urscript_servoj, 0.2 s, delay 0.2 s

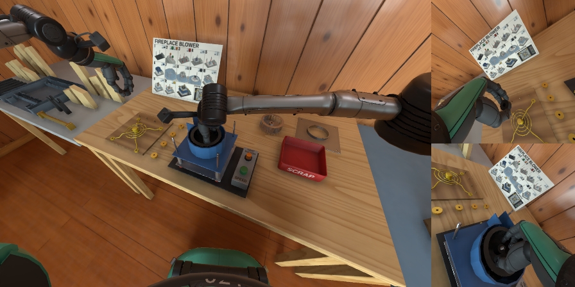R joints 98 21 -95 108 -128 76 -100, 480 65 125, 0 0 -100, 97 23 0, 19, tips 15 23 124, 15 70 126, 6 44 74, -10 40 66, -21 39 60. L joints 131 68 -118 95 88 -55 21, 585 352 230, 2 1 -100, -99 11 -2, 16, tips 15 -30 124, 24 -62 125, 5 -62 125, -10 -43 56, -22 -42 51. Torso joints 233. Base. Head 4 41. Camera 143 6 481, 65 5 -75, 7 -100 -1
servoj([1.7154, 0.3653, -1.6650, 1.8785, -2.2323, 1.3259, -1.7499]) # right
rq_move(204) # right
set_thumb([0.015, 0.023, 0.124]) # right
set_index([0.015, 0.070, 0.126]) # right
set_middle([0.006, 0.044, 0.074]) # right
set_ring([-0.010, 0.040, 0.066]) # right
set_little([-0.021, 0.039, 0.060]) # right
servoj([2.2786, 1.1941, -2.0682, 1.6576, 1.5409, -0.9662, 0.3698]) # left
rq_move(212) # left
set_thumb([0.015, -0.030, 0.124]) # left
set_index([0.024, -0.062, 0.125]) # left
set_middle([0.005, -0.062, 0.125]) # left
set_ring([-0.010, -0.043, 0.056]) # left
set_little([-0.022, -0.042, 0.051]) # left
set_torso([0.233])
set_base([0.000, 0.000, 0.0000])
set_head([0.0698, 0.7166])

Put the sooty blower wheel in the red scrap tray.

servoj([1.7117, 0.3635, -1.6691, 1.8774, -2.2383, 1.3228, -1.7464]) # right
rq_move(203) # right
set_index([0.015, 0.070, 0.125]) # right
set_middle([0.006, 0.044, 0.075]) # right
set_ring([-0.010, 0.040, 0.067]) # right
rq_move(251) # left
set_thumb([0.016, -0.048, 0.118]) # left
set_index([0.021, -0.051, 0.121]) # left
set_middle([0.006, -0.056, 0.122]) # left
set_ring([-0.011, -0.042, 0.056]) # left
set_base([0.000, 0.000, -0.0001])
